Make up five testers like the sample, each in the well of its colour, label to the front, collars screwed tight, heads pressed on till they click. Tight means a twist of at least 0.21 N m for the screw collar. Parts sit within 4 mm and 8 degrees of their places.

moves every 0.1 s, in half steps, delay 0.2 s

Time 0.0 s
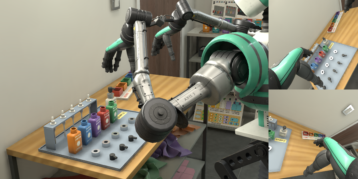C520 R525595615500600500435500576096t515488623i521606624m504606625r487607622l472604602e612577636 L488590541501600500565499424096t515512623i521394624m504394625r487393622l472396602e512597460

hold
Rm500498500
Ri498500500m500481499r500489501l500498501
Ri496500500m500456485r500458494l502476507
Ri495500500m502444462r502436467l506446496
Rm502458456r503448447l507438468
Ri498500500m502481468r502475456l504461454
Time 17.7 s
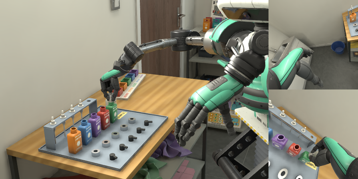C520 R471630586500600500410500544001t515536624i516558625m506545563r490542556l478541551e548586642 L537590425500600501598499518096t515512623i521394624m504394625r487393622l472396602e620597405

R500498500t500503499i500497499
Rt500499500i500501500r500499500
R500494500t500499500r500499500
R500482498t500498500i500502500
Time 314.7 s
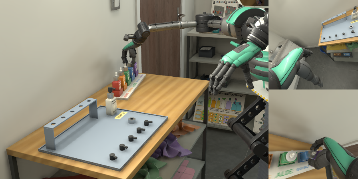C520 R487632714501600500425501566034t515523624i524572626m507572625r490541558l478541552e588580720 L568590496500600501598499518096t515512623i521394624m504394625r487393622l472396602e651597476

R498496502499472504500r500500504l500500503
R498498500500494502500r500500502l500500502
Rr500500502l500500502
Rt500502500i500497500m500498500l501499502
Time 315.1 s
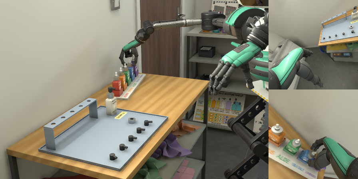C520 R486631714500600501402500522036t515521624i523573626m507573625r490540564l478540557e594579723 L568590496500600501598499518096t515512623i521394624m504394625r487393622l472396602e651597476

R502500500t500505500i500494500m500495500
Ri500494500
Rt500505500i500494500m500495500
Rt500504500i500494500m500495500
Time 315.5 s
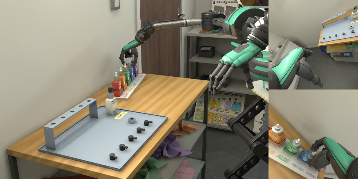C520 R486631714500600500402500522030t515524624i523569626m507570625r490540566l479539560e594579723 L568590496500600501598499518096t515512623i521394624m504394625r487393622l472396602e651597476

Rt500504500i500499499m500495500
Rt500499500m500498500
Rt501511497i499493498m500496498r500500499l500500499
Rt502521493i499487497m499492496r500500497l500500497
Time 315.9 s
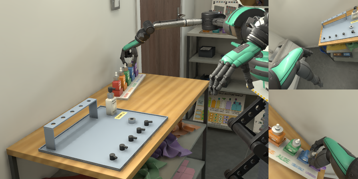C520 R486631714500600500402500522024t515526625i524566626m507565626r490540566l479539560e595579723 L568590496500600501598499518096t515512623i521394624m504394625r487393622l472396602e651597476

Rl501500497
Rt502523493i498487496m499490496r500500497
Rt502522493r500500497l501501497
hold
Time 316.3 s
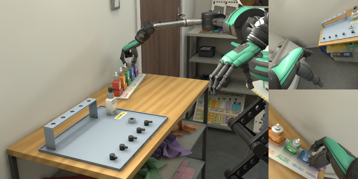C520 R486631714500600500402500522021t515528624i525564626m506564625r490540563l479539557e595579723 L568590496500600501598499518096t515512623i521394624m504394625r487393622l472396602e651597476

R502500500500514500500r500500497
R502500500500532500500r500501497l500500498
R500500500500542500500
R500500500500544500500r500501497l500500498
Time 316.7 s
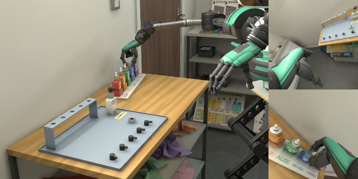C520 R487631714500600500404500528021t514528624i524564625m506564625r490540560l479540554e594579723 L568590496500600501598499518096t515512623i521394624m504394625r487393622l472396602e651597476

R500498500500542500500
R502498500500538498500e478500490
R502498500500534498500r499501499l500501499
R500500500500534500500
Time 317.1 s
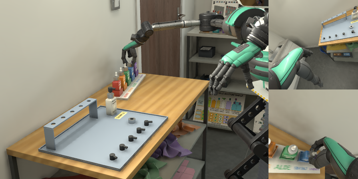C520 R487631714500600500418500557021t514528624i524564625m506564625r490541557l479540552e591580722 L568590496500600501598499518096t515512623i521394624m504394625r487393622l472396602e651597476

R500500498500534500500t505523492i498487496
R502500498500536500500t506526491i497485496m500488495r500501499l500501499
R502500500500536498500t507529489i497484495m500486494
R502500500500534498500t508530488i497483494m500485493l500501500
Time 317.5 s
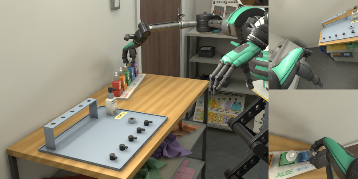C520 R487631714500600500434500575020t512529624i524564625m506565625r490542556l478541551e587580719 L568590496500600501598499518096t515512623i521394624m504394625r487393622l472396602e651597477

R500500500500534498500
R502500500500536500500t511530488e471498482
R502500500500536500500
R502498498500536498500
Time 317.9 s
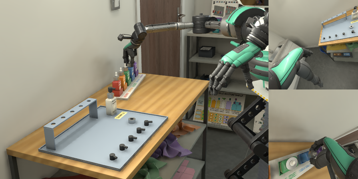C520 R486632714500600500455500589019t509529623i525562625m507565625r490543556l478542551e582582716 L568590496500600501598499518096t515512623i521394624m504394625r487393622l472396602e651597477

R502498498500524498500t515530488
R502498500500512500500
R504498501t518530488m498483493
hold
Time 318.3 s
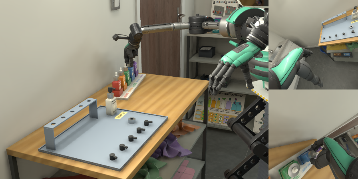C520 R486632714500600500474500596019t507530623i525562625m507566625r490543556l478542551e577582713 L568590496500600501598499518096t515512623i521394624m504394625r487393622l472396602e651597476

hold
Rt514527490i496486495m499486494
Rt507512497i498494498m500494498
R502496500t500499500i500501500m500501500
Rt500499500m500501500
Rt500498500i500501500m500502500
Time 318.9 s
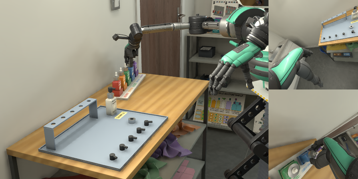C520 R487631714500600500475500597020t509529623i525563625m507565625r490543556l478542551e576582712 L568590496500600501598499518096t515512623i521394624m504394625r487393622l472396602e651597476

R500494498t501498500i500502500m500502500
R500484498t501496500i500505500m500504500
R500472500t504491500i499511500m500509500r500497503l500500503
R500464500t505492501r500498506l501498505
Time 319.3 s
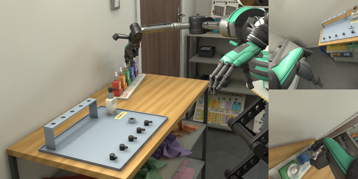C520 R487631714500600500475500597025t508526624i525565626m507568625r490543556l478542551e576582712 L568590496500600501598499518096t515512623i521394624m504394625r487393622l472396602e651597476

R500466500r500499505l501498506
R500478500t503498501i499502500m499501500r500500503l501499503
Rt502500500r500500502l500500502
Rr500500502l500500502
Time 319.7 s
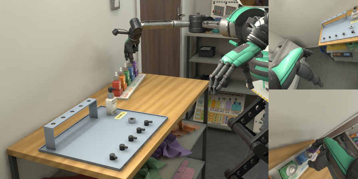C520 R487624714500600500475500597043t513518624i524576626m507576625r490540561l478540556e576580712 L568590496500600501598499518096t515512623i521394624m504394625r487393622l472396602e651597476

Rr500500502
R500498498r500500502
R501486486500496500500r500500502
R502474470500492500500r500500502l500499501
R502472443500488500500
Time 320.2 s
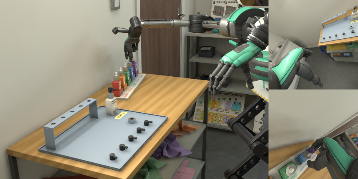C520 R487623714500600500475500597043t515518624i524576626m506576625r490540564l478540558e576580712 L568590496500600501598499518096t515512623i521394624m504394625r487393622l472396602e651597476

R505476420500484500500l501499501
R506488399500480500500
R510500392500478498500e481498484
R510510390498476498500
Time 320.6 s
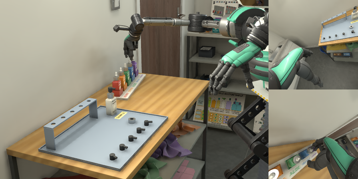C520 R487618703500600500467500594043t515518624i524576626m506576625r490540566l478539559e575579712 L568590496500600501598499518096t515512623i521394624m504394625r487393622l472396602e651597476

R510514390498474500500
R512522390498470500500
R514524393500470500500
R514526393500470500500e475506473
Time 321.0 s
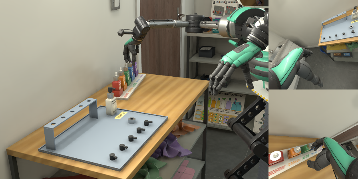C520 R490620680500600500451500587043t515518624i524576626m506576625r490540566l479539560e571580708 L568590496500600501598499518096t515512623i521394624m504394625r487393622l472396602e651597476

R512526392498470500500
R512526392498468500500
R512526392498468500500
R510526392500468500500
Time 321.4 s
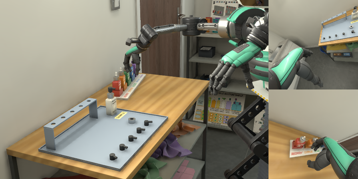C520 R492625657500600500433500574043t515518624i524576626m506576625r490540566l479539560e566582702 L568590496500600501598499518096t515512623i521394624m504394625r487393622l472396602e651597476

R508526392500470500500e468510451
R508528392500470500500e469508447
R506524393498470500500e470512442
R502524392498472500500e473514438
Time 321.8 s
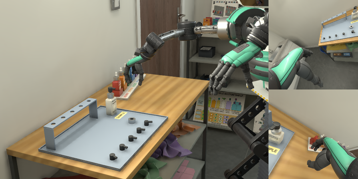C520 R495631633500600500417500556043t515518624i524576626m506576625r490540566l479539560e559585693 L568590496500600501598499518096t515512623i521394624m504394625r487393622l472396602e651597476

R500526392498474500500e474514432
R496526391500476500500e477512427
R493526393500476502500e480512423
R488526398500480502500e484512422
